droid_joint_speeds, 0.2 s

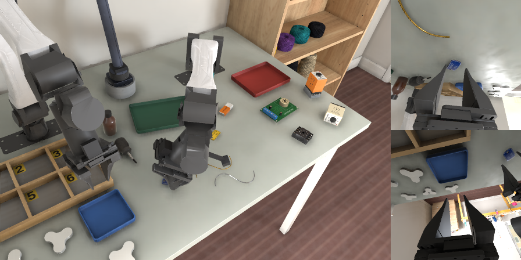R joints 8 -4 111 42 90 6, 400 -250 124, 52 6 -85, -5 100 4, 34. L joints 40 64 31 81 61 -81, 428 -67 18, -26 -41 -87, 84 -54 0, 40. Camera 830 -365 710, -53 47 -71, 59 80 8

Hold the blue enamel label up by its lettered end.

[0.00, 0.00, 0.00, 0.00, 0.00, 0.00, 0.55, 0.00, 0.02, 0.00, 0.00, 0.00, 0.00, 0.46]
